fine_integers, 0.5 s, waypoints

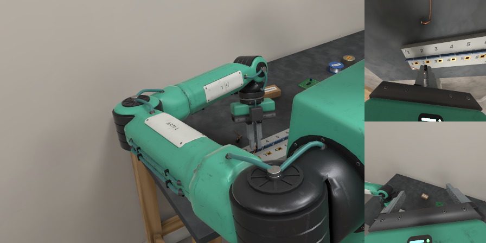R 441 -420 1337, 87 17 -47, 29 -93 21, 110. L 453 -109 914, -34 16 -93, -47 -88 2, 7. Camera -109 493 1601, 67 -44 -59, -58 -81 -6
44070,-41964,133729,26149,5657,15992,11000,45336,-10874,91406,-29188,7416,5699,700

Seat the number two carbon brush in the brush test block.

44069,-41951,133726,26132,5664,15994,11000,44514,-11128,90449,-30341,2041,6762,466
